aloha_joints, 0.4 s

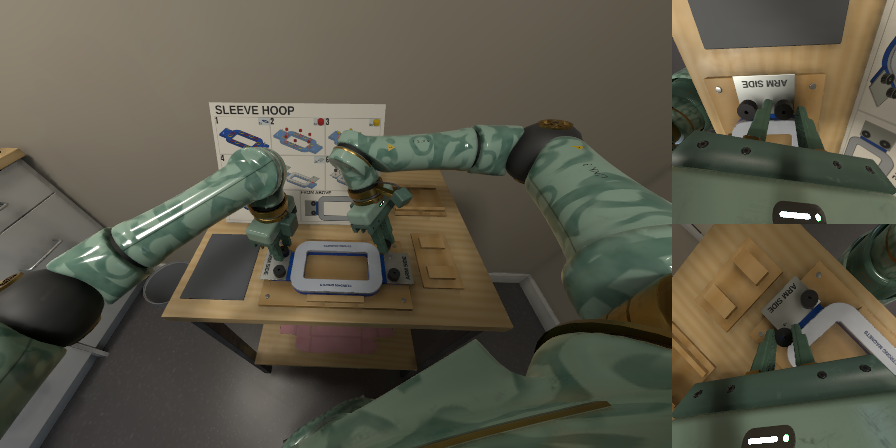R joints 91 47 -92 109 -135 138 -19, 385 -259 68, -40 -24 -88, -51 86 0, 22. L joints 80 2 -75 81 111 -124 167, 478 -44 52, 0 0 -100, 75 -66 0, 33. Torso joints 290. Base. Head -24 48. Camera 157 -33 473, 60 -27 -75, -41 -91 0
[1.395, 0.037, -1.316, 1.417, 1.946, -2.164, 2.907, 0.30, 1.597, 0.817, -1.610, 1.899, -2.359, 2.407, -0.338, 0.20, 0.290, 0.000, 0.000, 0.000, -0.425, 0.845]

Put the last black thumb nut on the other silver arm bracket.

[1.395, 0.038, -1.316, 1.417, 1.946, -2.164, 2.907, 0.30, 1.575, 0.849, -1.606, 1.945, -2.363, 2.393, -0.312, 0.13, 0.290, 0.000, 0.000, 0.000, -0.424, 0.845]
